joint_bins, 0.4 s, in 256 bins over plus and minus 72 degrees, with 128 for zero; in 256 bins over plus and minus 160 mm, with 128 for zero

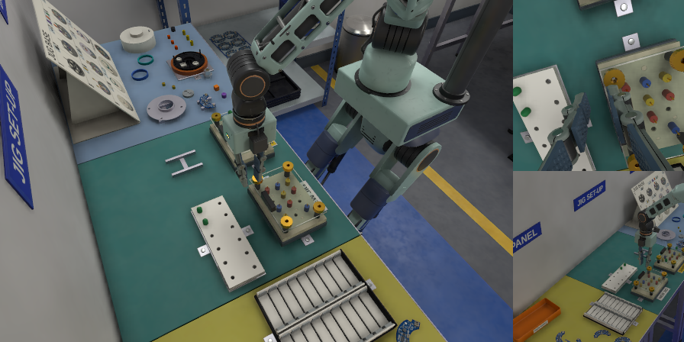R joints -39 33 -38 112 28 46 78, 474 63 110, -1 0 -100, -100 5 1, 25. Torso joints 353. Base. Camera 724 527 756, -32 -56 -77, -87 49 0

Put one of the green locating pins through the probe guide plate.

142 147 135 92 129 144 122 45 128 128 128 128
